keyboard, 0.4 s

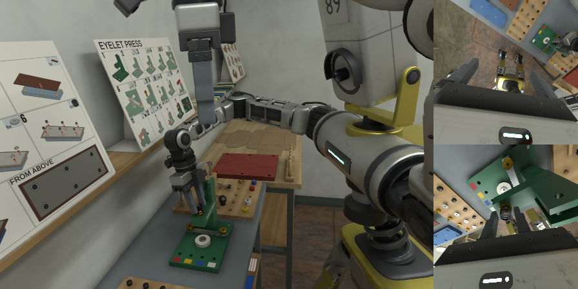R -92 454 702, 18 98 -11, 51 0 86, 34. L -21 81 383, 0 100 0, -4 0 100, 110. Base. Camera 1429, -3 35 94, 100 8 0

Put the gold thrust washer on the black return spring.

R> d5 r42 w16 i1 j2
